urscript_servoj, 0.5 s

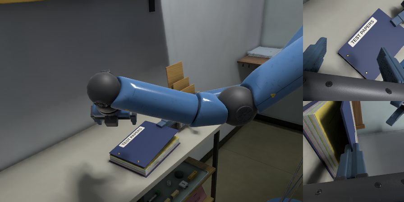R joints -24 26 53 92 -45 -9, 615 195 857, 35 93 -10, 2 10 99, 2. L joints 31 48 62 46 -106 98, 671 392 975, 33 -61 -72, -90 -43 -5, 94. Torso joints 617. Base. Camera 261 955 1336, 42 -81 -41, -90 -43 -5
servoj([-0.4168, 0.4622, 0.9332, 1.5971, -0.7937, -0.1623]) # right
rq_move(250) # right
servoj([0.5452, 0.8306, 1.0842, 0.8099, -1.8471, 1.7098]) # left
rq_move(0) # left
set_torso([0.617])
set_base([0.000, 0.000, 0.0000])

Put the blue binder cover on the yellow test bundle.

servoj([-0.4174, 0.4615, 0.9309, 1.5987, -0.7931, -0.1657]) # right
rq_move(199) # right
set_base([0.000, 0.000, 0.0002])
